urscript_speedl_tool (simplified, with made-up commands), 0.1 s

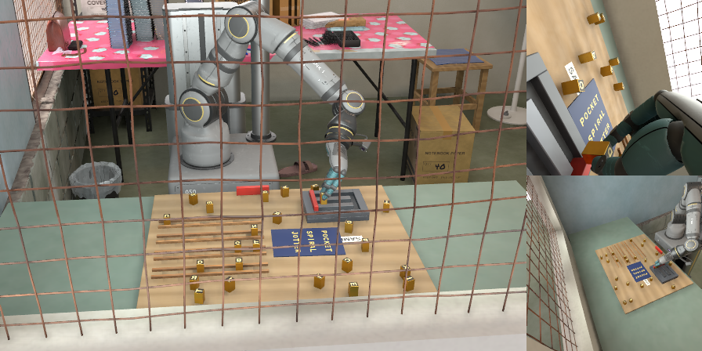R 130 671 1232, -44 88 -19, 7 -18 -98, 4, tips 13 28 104, 14 51 106, 5 38 53. Base. Camera 743, 0 45 89, 100 1 0

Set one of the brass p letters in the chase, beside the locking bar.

speedl(in_tool([0.010, -0.001, 0.026, -0.01, 0.02, 0.01]), a=5)
rq_move(255)
set_thumb([0.000, 0.000, 0.000])
set_index([0.000, 0.000, 0.000])
set_middle([0.000, 0.000, 0.000])
set_base([0.000, 0.000, 0.00])
